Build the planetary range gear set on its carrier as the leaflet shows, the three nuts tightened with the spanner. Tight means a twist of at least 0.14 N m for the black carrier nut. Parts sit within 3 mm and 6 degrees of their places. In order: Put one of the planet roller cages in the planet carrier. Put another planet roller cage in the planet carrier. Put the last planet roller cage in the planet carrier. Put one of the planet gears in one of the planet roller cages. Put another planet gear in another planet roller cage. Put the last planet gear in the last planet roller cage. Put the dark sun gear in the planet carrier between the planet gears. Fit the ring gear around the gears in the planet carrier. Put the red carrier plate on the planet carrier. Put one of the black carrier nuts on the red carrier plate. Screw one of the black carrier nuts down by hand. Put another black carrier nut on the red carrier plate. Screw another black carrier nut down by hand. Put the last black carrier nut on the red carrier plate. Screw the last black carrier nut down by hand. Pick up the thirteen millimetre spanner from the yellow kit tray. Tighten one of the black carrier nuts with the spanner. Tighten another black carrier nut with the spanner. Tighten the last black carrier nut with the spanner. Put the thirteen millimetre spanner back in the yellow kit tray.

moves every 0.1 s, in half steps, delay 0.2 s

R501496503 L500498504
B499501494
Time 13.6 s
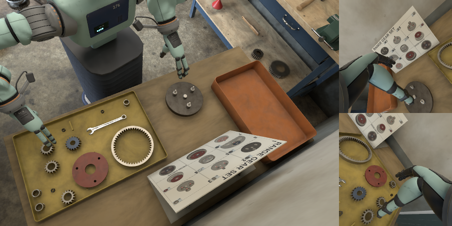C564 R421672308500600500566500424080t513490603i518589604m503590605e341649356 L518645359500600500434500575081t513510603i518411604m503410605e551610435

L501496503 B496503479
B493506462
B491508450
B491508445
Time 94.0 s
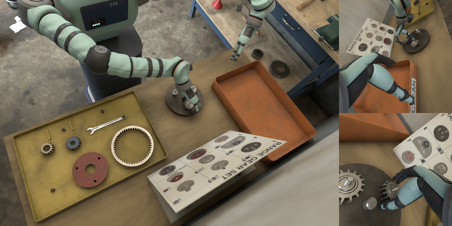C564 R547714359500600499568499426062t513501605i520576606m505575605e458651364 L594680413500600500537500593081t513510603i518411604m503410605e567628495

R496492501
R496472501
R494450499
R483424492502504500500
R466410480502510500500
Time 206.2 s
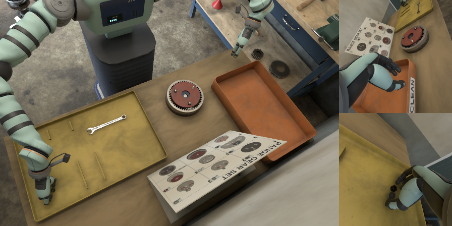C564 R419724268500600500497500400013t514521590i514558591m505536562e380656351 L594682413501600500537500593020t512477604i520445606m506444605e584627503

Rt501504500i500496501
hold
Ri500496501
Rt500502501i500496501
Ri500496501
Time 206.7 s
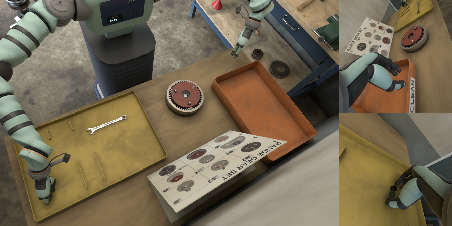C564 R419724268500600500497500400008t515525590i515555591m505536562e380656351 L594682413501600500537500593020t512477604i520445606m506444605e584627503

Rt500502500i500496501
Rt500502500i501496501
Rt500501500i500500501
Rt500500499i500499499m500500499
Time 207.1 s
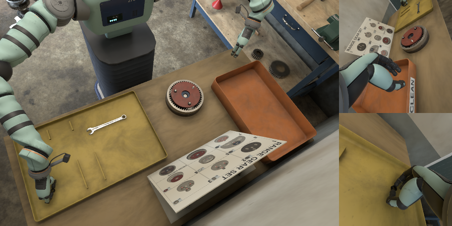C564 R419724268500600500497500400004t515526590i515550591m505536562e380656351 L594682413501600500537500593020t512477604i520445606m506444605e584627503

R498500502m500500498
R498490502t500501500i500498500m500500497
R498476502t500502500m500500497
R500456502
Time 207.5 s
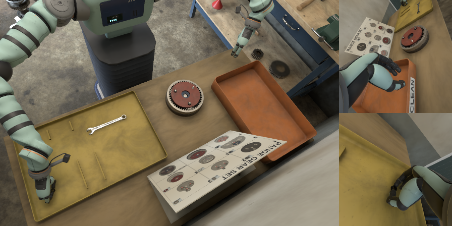C564 R419724268500600500497500400004t515526590i515550591m505536561e380656351 L594682413501600500537500593020t512477604i520445606m506444605e584627503

R499436504i500498499m500500498
R503410505500498500500
R510394509500496500500t500502499i500497499
R540408523500484500500
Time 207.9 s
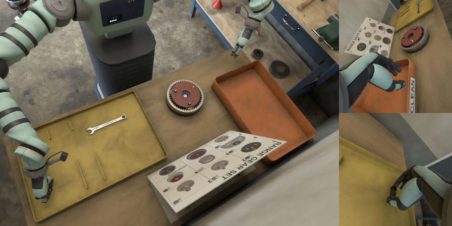C564 R419713268500600500497500400003t515527590i515549591m506536558e378650352 L594682413501600500537500593020t512477604i520445606m506444605e584627503

R573434539500470500500
R594464548502462500500
R605488552502460500500e521496488
R608498555502458500500
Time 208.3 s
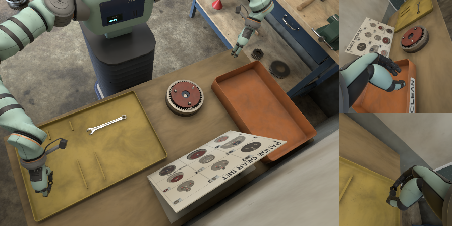C564 R430696274500600499513499401003t515527590i515549592m506536558e377644353 L594682413501600500537500593020t512477604i520445606m506444605e584627503

R610498558500456498500
R608498557500456498500
R606498557502458498500
R606498557502458498500
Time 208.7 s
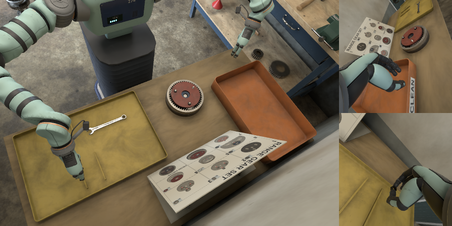C564 R454696286499600499544500410003t515527590i515549592m506536558e384646349 L594682413501600500537500593020t512477604i520445606m506444605e584627503

R606498559500456500500
R602498564500456500500
R600498568500458498500e555510486
R594498573500460498500e558508487
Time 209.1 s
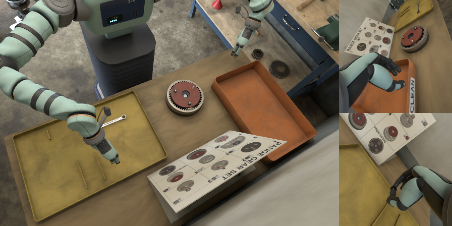C564 R478696299499600500571501429003t515527590i515549592m506536558e395649345 L594682413501600500537500593020t512477604i520445606m506444605e584627503

R591498578500460498500
R586500581500458498500
R583500584500458498500
R578500589500460500500
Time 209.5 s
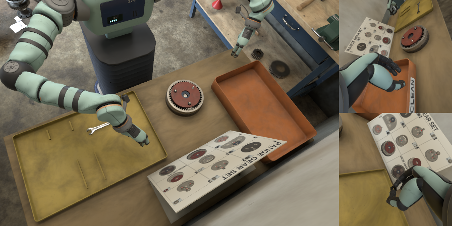C564 R499696315500600500589500455003t515527590i515549592m506536558e408651342 L594682413501600500537500593020t512477604i520445606m506444605e584627503

R573500594500462500500
R571500596500462498500
R571498596502462498500
R571500596502462500500
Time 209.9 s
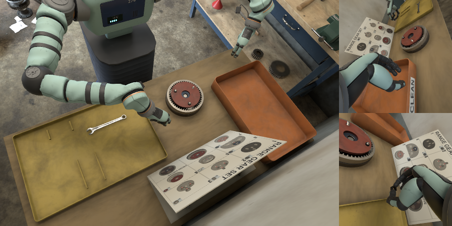C564 R517697335499600499599500484003t515527590i515549592m506536558e422654342 L594682413501600500537500593020t512477604i520445606m506444605e584627503

R571500596500462500500
R573500596500460498500
R571500596500460498500
R569500594500464498500
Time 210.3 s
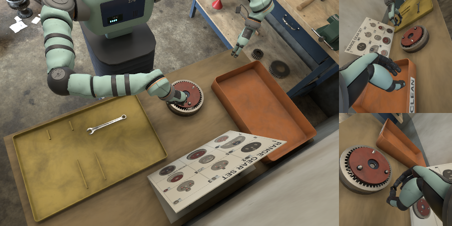C564 R533697356499600500599501514003t515527590i515549592m506536558e440656346 L594682413501600500537500593020t512477604i520445606m506444605e584627503

R564504588500466498500
R548524568500472498500
R531540546500482498500
R514538522500492498500
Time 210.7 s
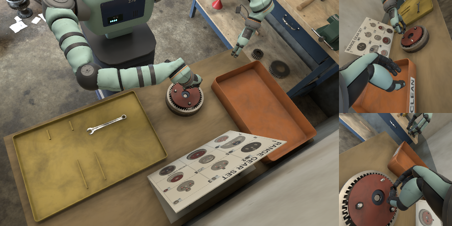C564 R549699376499600500591501541003t515527590i515549592m506536558e457660355 L595682413501600500537500593020t512477604i520445606m506444605e584627503

R501530506
R496516501
hold
hold
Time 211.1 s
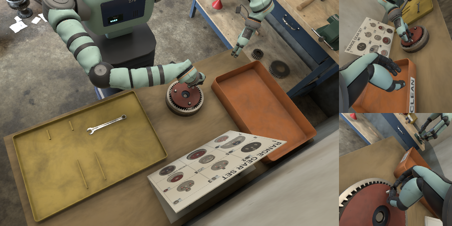C564 R552708381500600500589500546003t515527590i515549592m506536558e460665358 L594682413501600500537500593020t512477604i520445606m506444605e584627503

hold
hold
hold
R494496499
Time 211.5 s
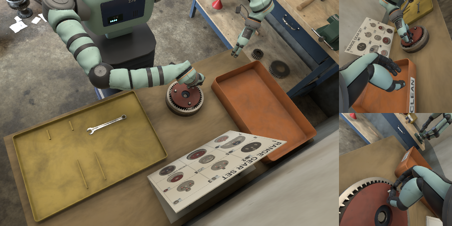C564 R552708381500600500589500546003t515527590i515549592m506536558e460665358 L594682413501600500537500593020t512477604i520445606m506444605e584627503

hold
hold
hold
R500500502
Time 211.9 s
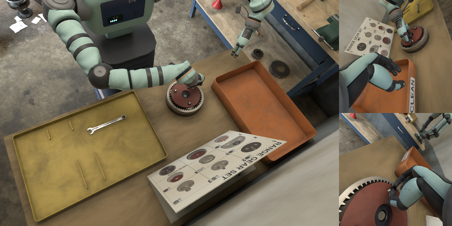C564 R551708380500600500589500546003t515527590i515549592m506536558e459665358 L594682413501600500537500593020t512477604i520445606m506444605e584627503

R502504500
R500504500
R498504500
R498506500
R496506501
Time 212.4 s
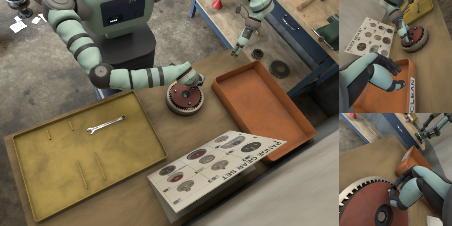C564 R552709380500600500589500546003t515527590i515549592m506536558e460665358 L594682413501600500537500593020t512477604i520445606m506444605e584627503

hold
R498498502
hold
hold
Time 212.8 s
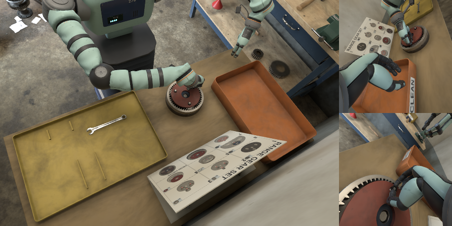C564 R552710380500600500589500546003t514526590i515549592m506536558e460666358 L594682413501600500537500593020t512477604i520445606m506444605e584627503

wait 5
R498498502500504500500t502505499i501496498m500500499
R498498502500516500500t501507498i501494497m500500498
R496496501498552502500m500500497
R494498501498590502500t501507498
R494498501500608500500m500501498
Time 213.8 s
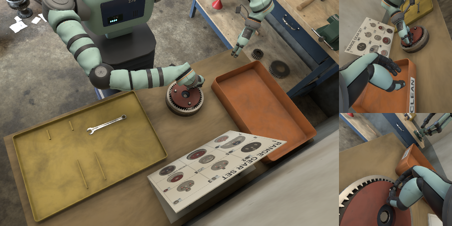C564 R552711380499600500593501535003t515527590i515548591m506536556e459664357 L594682413501600500537500593020t512477604i520445606m506444605e584627503

R494496501500612498500
R496496501498612498500
R495496503497612497500e562470551
R495496503496612499500
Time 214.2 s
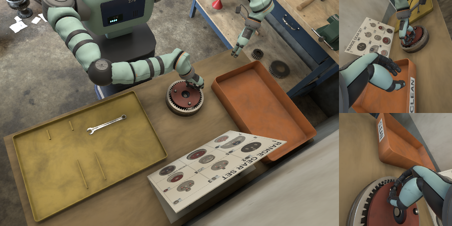C564 R551711380499600501590502457002t515528590i515549592m506537554e464656360 L594682413501600500537500593020t512477604i520445606m506444605e584627503

R495496503498604500500
R495496503498566500500
hold
R496496501498504502500
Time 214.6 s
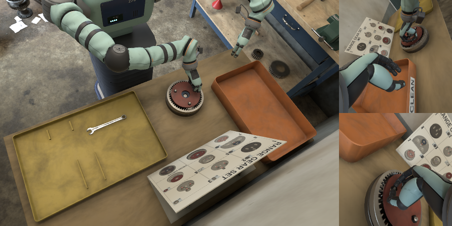C564 R551711380500600501534501406002t515528590i515549592m506537554e476652372 L595682413501600500537500593020t512477604i520445606m506444605e584627503

hold
hold
Rt501504498i501495497m500500499
Rt500501499i500498499
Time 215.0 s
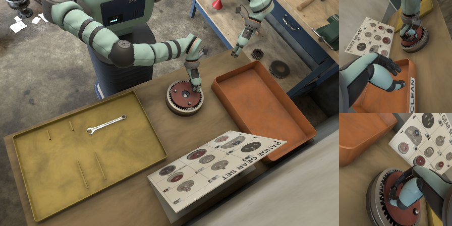C564 R551711380500600500530500405002t515528590i515549592m506537554e476651372 L594682413501600500537500593020t512477604i520445606m506444605e584627503

Rt500499500i500501500m500500501
Rt500499500i500501500m500500501
Rt500498500i500502500
Rt500497500i500502500
Rt500496500i500504499
Rt500498500
Ri499503500m500499504
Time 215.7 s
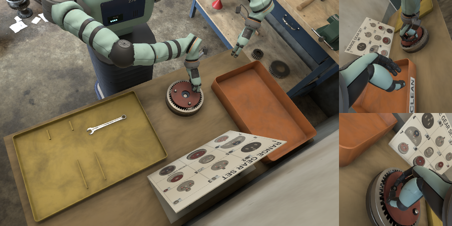C564 R551711380500600500530500405007t514525590i515552592m506537554e476651373 L594682413501600500537500593020t512477604i520445606m506444605e584627503

Rm500499506
Rm500499506
Rm500500504
hold
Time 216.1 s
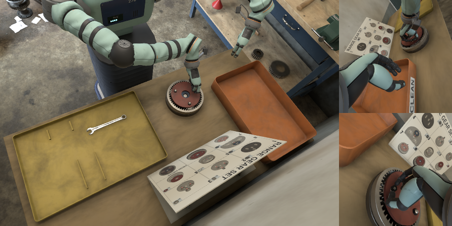C564 R551711380500600500530500405010t514523590i514555592m506536559e476651373 L594682413501600500537500593020t512477604i520445606m506444605e584627503

Rm500500502
hold
R496496499
R488498491
R485500486
R507500495
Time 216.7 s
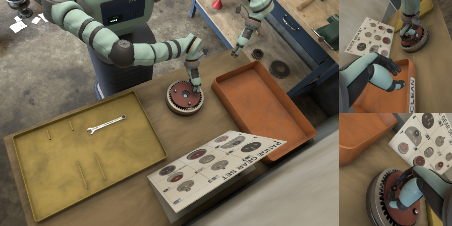C564 R551711380500600500530500405010t514523590i514555592m506536562e476651371 L594682413501600500537500593020t512477604i520445606m506444605e584627503

R532498511e525496536
R523496526e527482537
R499496531e511482517
R472498514
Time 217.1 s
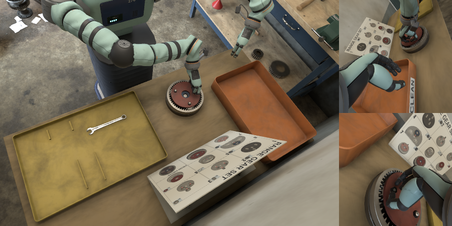C564 R553711380500600500530500405010t514523591i514555592m506536562e479650376 L594682413501600500537500593020t512477604i520445606m506444605e584627503

R455496492
R468496476
R494496472
R523496489
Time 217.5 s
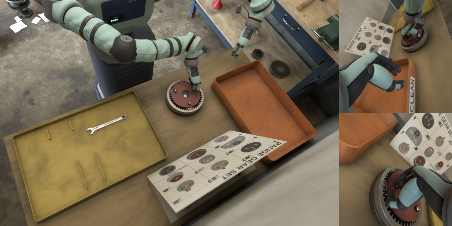C564 R549711381500600499530499405010t514523590i514557592m506536562e475647371 L595683413500600500537500593020t512477604i520445606m506444605e584627503

R539498511
R525498526
R500498529
R470496514
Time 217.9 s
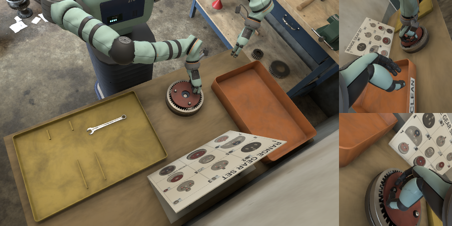C564 R553711380499600500530500405010t514523591i514556592m506536562e479649376 L594682413501600500537500593020t512477604i520445606m506444605e584627503

R453496491
R468498476
R496496472
R523496489
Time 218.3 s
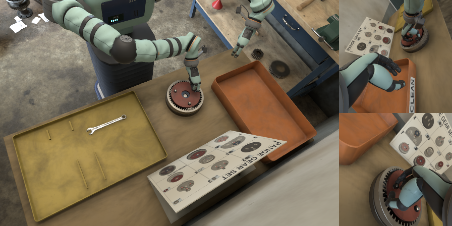C564 R548711381500600499530499405010t514523590i514557592m506536562e475647371 L595682413501600500537500593020t512477604i520445606m506444605e584627503

R539498509
R525498526
R498496528
R468496513
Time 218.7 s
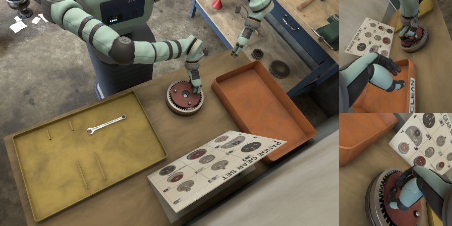C564 R554711380499600500530500405010t514523591i514556592m506536562e479650376 L594682413501600500537500593020t512477604i520445606m506444605e584627503

R455496492
R470498477
R494496472
R523496489
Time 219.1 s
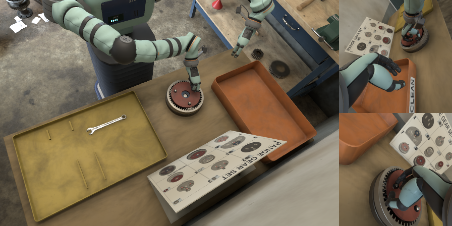C564 R549711381500600499530499405010t514523590i514557592m506536562e475648371 L595682413501600500537500593020t512477604i520445606m506444605e584627503

R539498509
R525498526
R500498529
R470496514
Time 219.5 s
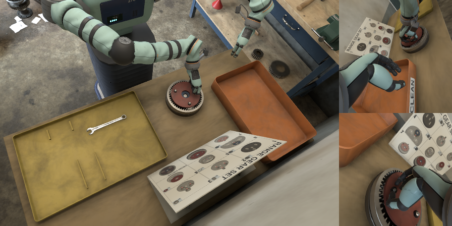C564 R554711380499600500530500405010t514523591i514556592m506536562e479650376 L594682413501600500537500593020t512477604i520445606m506444605e584627503

R455496492
R468498476
R494498474
R523496489i500499500
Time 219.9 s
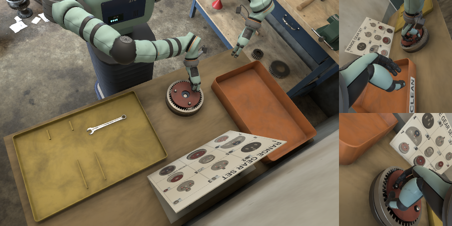C564 R549711381500600499530499405010t514523590i514556592m506536562e475648371 L595682413501600500537500593020t512477604i520445606m506444605e584627503

R539498509
R525498526
R500498529
R470496514
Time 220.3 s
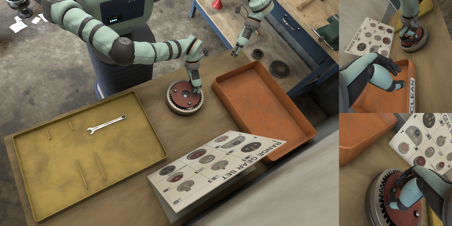C564 R553711380499600500530500405010t514523591i514555592m506536562e479650376 L594682413501600500537500593020t512477604i520445606m506444605e584627503

R455496492
R468498476
R494498474i500498499
R523498489
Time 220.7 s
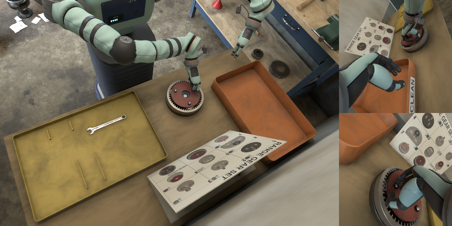C564 R549711381500600499530499405010t514523590i514556592m506536562e475648371 L595682413501600500537500593020t512477604i520445606m506444605e584627503

R539498509
R523498526
R497498530t502502500
R470496516t501501500
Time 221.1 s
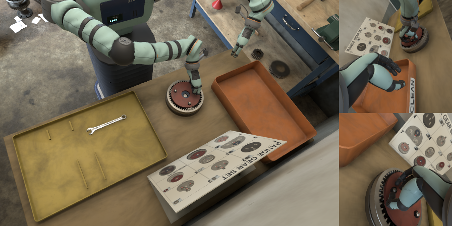C564 R554712380499600500530500405011t514522591i515555591m506536562e479650376 L594682413501600500537500593020t512477604i520445606m506444605e584627503

R454496494i500500501
R469498474
R494498470
R523496487
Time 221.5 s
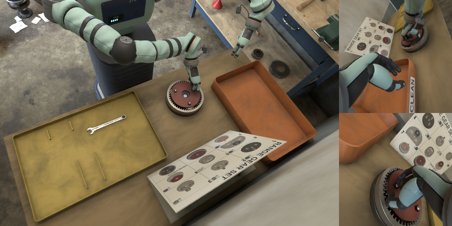C564 R549712381500600499530500405010t515524591i515556592m506536562e475648371 L595683413501600500537500593020t512477604i520445606m506444605e584627503

R539498509
R525498526t500501500
R499498531
R470498516
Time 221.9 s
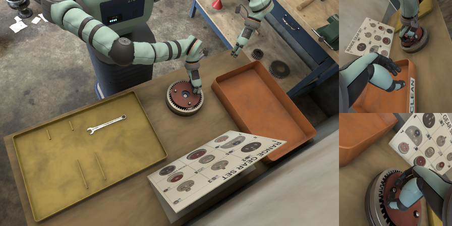C564 R554711380499600500530500405010t514523591i515555592m506536562e479650376 L594682413501600500537500593020t512477604i520445606m506444605e584627503

R454496496
R476498488
R504498491
R513498495
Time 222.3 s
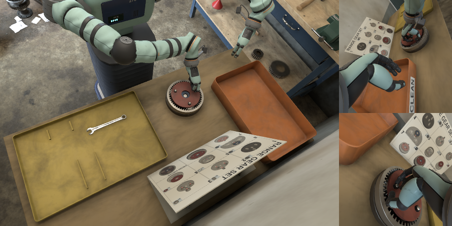C564 R549711381500600499530499405010t514524591i515557592m506536562e476649372 L595683413501600500537500593020t512477604i520445606m506444605e584627503

R506498499
hold
hold
R488498489
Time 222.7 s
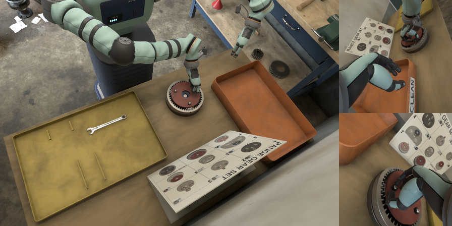C564 R551712381499600499530500405009t514524591i515555592m506536562e477650373 L595682413501600500537500593020t512477604i520445606m506444605e584627503

R484496480
R506496491
R530498511
R522498528
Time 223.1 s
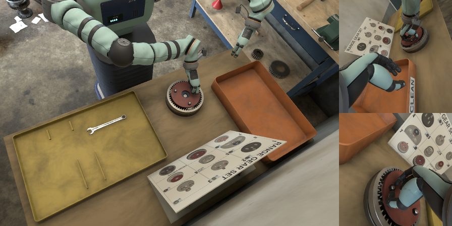C564 R550711378500600500530500405010t514523591i515555592m506536562e476650372 L594682413501600500537500593020t512477604i520445606m506444605e584627503

R499498531t502502499
R470498516
R454498494
R469498474
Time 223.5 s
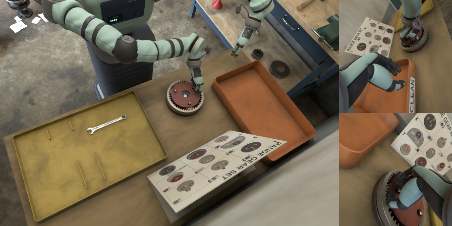C564 R553712383499600499530500405009t514524591i515555592m506536562e478649374 L595683413501600500537500593020t512477604i520445606m506444605e584627503

R493498470
R522496486
R539498509i499500500
R525498526
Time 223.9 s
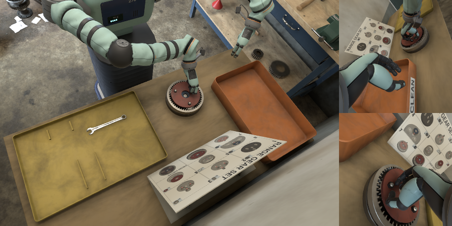C564 R549711378500600500530500405009t515524590i515555592m506536562e476650372 L594682413501600500537500593020t512477604i520445606m506444605e584627503

R499498531
R470498516
R454496494
R469498474i500499500
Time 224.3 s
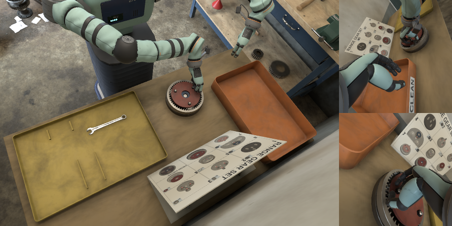C564 R553712383499600499530500405009t514524590i514555591m506536562e478650374 L595683413500600500537500593020t512477604i520445606m506444605e584627503

R492498472
R522496486
R539498509
R525498526t501501500
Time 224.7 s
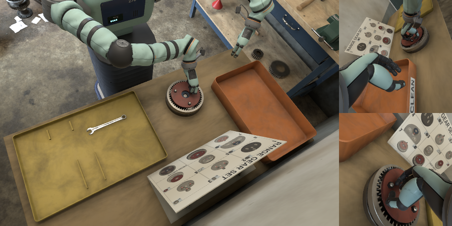C564 R549711378500600500530500405009t515524590i514555592m506536562e476650372 L594682413501600500537500593020t512477604i520445606m506444605e584627503

R499498531
R470498516
R454496494
R466498476
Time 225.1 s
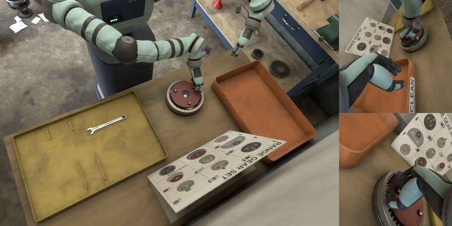C564 R553712383500600499530500405009t514524591i515555591m506536562e478650375 L595683413500600500537500593020t512477604i520445606m506444605e584627503

R493498470
R523496487
R539498509
R525498526
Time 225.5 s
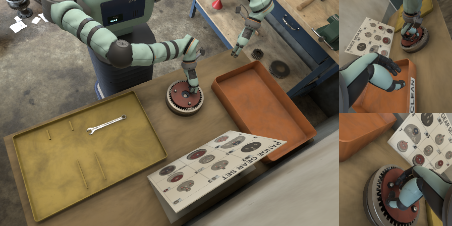C564 R549711378500600500530500405009t514524591i515555592m506536562e476650372 L594682413501600500537500593020t512477604i520445606m506444605e584627503

R499498531
R470498516
R452496493
R466498476
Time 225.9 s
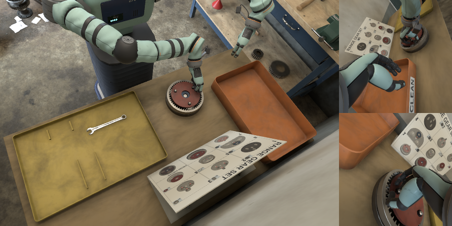C564 R553712383500600499530500405009t514523591i515555591m506536562e478650374 L595683413500600500537500593020t512477604i520445606m506444605e584627503

R493498470
R523498487
R539498507
R517496514
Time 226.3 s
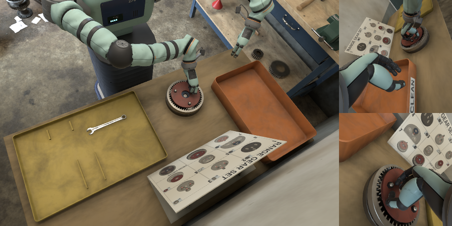C564 R549711378500600500530500405009t514524591i515555592m506536562e476651372 L594682413501600500537500593020t512477604i520445606m506444605e584627503

R487498511
R480498506
hold
hold
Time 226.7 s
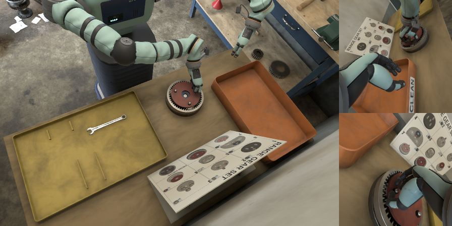C564 R552712380500600499530500405009t514524591i515555591m506536562e477650373 L595683413500600500537500593020t512477604i520445606m506444605e584627503

hold
Ri500501500
hold
Rt499497500i499504500
